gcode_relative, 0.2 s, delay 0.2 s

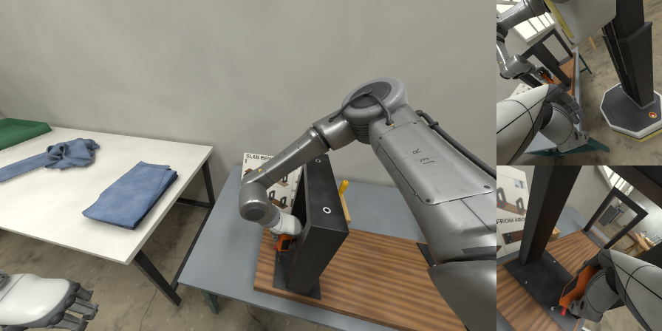R 434 -135 880, 1 0 -100, -6 -100 0, 36, tips 14 24 134, 26 75 136, 7 77 136, -12 68 131. L 229 362 950, 0 0 -100, -6 100 0, 22, tips 15 -32 134, 26 -70 135, 7 -69 135, -11 -44 71. Base. Head -2 37. Camera 140 -1 1421, 79 -3 -61, -4 -100 0

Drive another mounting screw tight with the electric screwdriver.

T1 G91 G1 X0.7 Y-0.4 Z1.1 A0.0 B0.0 C0.0 S20.9
T1 M100 (ring) -0.1 1.2 1.0
T2 G91 G1 X0.0 Y0.0 Z0.0 A0.0 B0.0 C0.0 S22.1
